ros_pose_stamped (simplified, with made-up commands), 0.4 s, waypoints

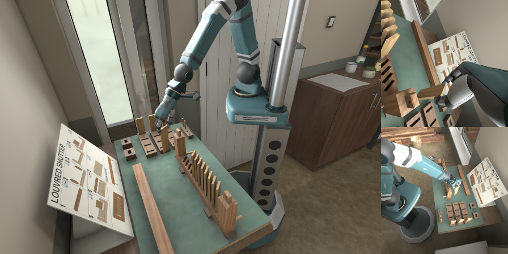R 405 349 206, 21 -11 -97, 46 89 0, 19, tips 15 23 124, 15 69 125, 6 45 63. Base. Camera 146 1014 649, 18 -83 -53, -98 -18 -5
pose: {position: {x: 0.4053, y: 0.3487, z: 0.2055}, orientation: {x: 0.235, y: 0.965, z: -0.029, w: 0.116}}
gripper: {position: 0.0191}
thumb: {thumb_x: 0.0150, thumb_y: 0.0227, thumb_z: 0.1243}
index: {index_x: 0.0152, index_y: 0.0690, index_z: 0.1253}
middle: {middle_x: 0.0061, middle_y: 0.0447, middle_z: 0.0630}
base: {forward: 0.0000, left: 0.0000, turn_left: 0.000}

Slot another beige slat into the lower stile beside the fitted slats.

pose: {position: {x: 0.3335, y: 0.4159, z: 0.2050}, orientation: {x: 0.141, y: 0.983, z: -0.017, w: 0.118}}
gripper: {position: 0.0039}
thumb: {thumb_x: 0.0155, thumb_y: 0.0315, thumb_z: 0.1224}
index: {index_x: 0.0163, index_y: 0.0603, index_z: 0.1235}
base: {forward: 0.0001, left: 0.0000, turn_left: 0.000}
